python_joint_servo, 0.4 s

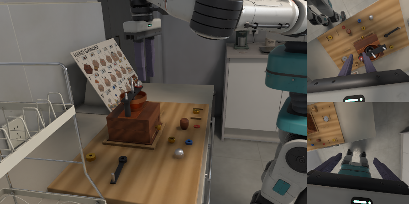R joints 127 13 -84 99 -51 97 -89, 305 7 347, 0 0 -100, 0 -100 0, 128. L joints 103 74 -88 100 96 -104 29, 422 418 207, 0 0 -100, -3 100 0, 38. Torso joints 394. Base. Camera -36 998 415, 56 -74 -38, -81 -58 -5
right.servo_j([2.221, 0.221, -1.463, 1.724, -0.899, 1.696, -1.559])
right.gripper.move(0.128)
left.servo_j([1.794, 1.285, -1.530, 1.745, 1.679, -1.808, 0.504])
left.gripper.move(0.038)
torso.move(0.394)
base.move(0.000, 0.000, 0.000)

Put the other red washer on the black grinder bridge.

right.servo_j([2.223, 0.221, -1.462, 1.722, -0.898, 1.697, -1.559])
left.servo_j([1.720, 1.444, -1.575, 2.085, 1.661, -1.689, 0.726])
